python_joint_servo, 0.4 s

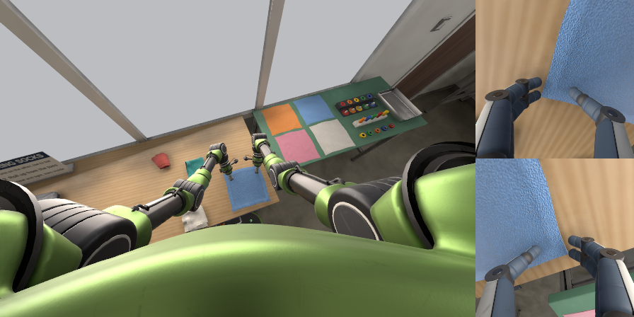R joints -7 23 38 8 -101 11, 464 -159 826, -3 0 -100, 100 -9 -3, 42, tips 0 -30 146, 12 29 147, -12 29 147. L joints -20 18 46 29 -94 41, 427 32 827, -3 -1 -100, -89 -45 3, 41, tips 0 30 145, 12 -28 146, -12 -29 146. Torso joints 839. Base. Head -5 66. Camera 96 -6 1821, 40 -4 -91, -9 -100 0
right.servo_j([-0.120, 0.399, 0.659, 0.143, -1.767, 0.189])
right.gripper.move(0.042)
right.move_thumb(0.000, -0.030, 0.146)
right.move_index(0.012, 0.029, 0.147)
right.move_middle(-0.012, 0.029, 0.147)
left.servo_j([-0.357, 0.308, 0.803, 0.509, -1.642, 0.717])
left.gripper.move(0.041)
left.move_thumb(0.000, 0.030, 0.145)
left.move_index(0.012, -0.028, 0.146)
left.move_middle(-0.012, -0.029, 0.146)
torso.move(0.839)
base.move(0.000, 0.000, 0.000)
head.move(-0.087, 1.150)

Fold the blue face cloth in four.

right.servo_j([-0.120, 0.459, 0.524, 0.143, -1.702, 0.177])
left.servo_j([-0.354, 0.352, 0.701, 0.508, -1.601, 0.691])
left.move_index(0.012, -0.027, 0.146)
head.move(-0.086, 1.150)
